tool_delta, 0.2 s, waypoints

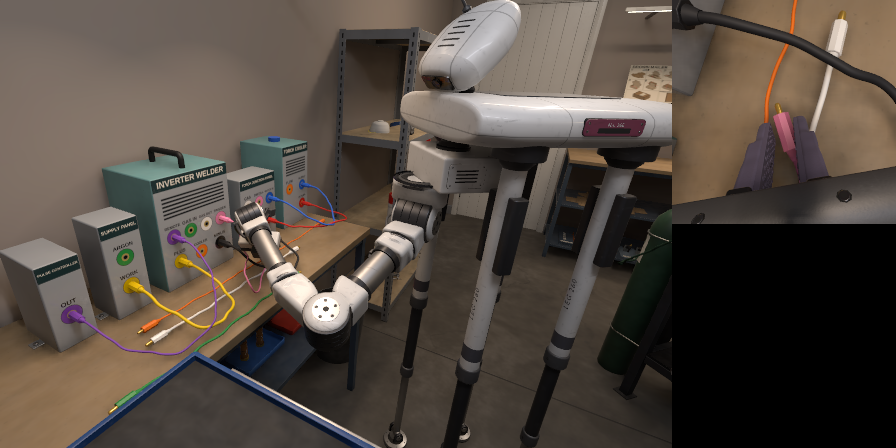R -195 534 983, 5 82 58, 100 0 -9, 19. Base. Camera 558, 1 39 92, 100 -3 0

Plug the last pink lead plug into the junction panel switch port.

R498500503500500500500 B500500500
